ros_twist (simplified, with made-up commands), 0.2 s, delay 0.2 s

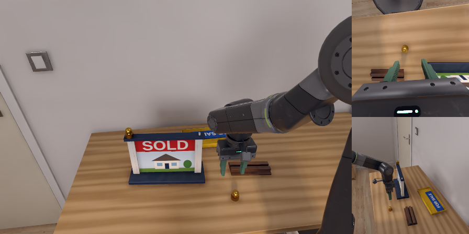R 457 105 136, 0 0 -100, -5 100 0, 55. Camera -43 293 682, 84 -1 -54, -3 -100 -3

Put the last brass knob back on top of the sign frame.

twist: {linear: {x: -0.001, y: -0.003, z: -0.049}, angular: {x: -0.01, y: 0.00, z: 0.15}}
gripper: {position: 0.055}
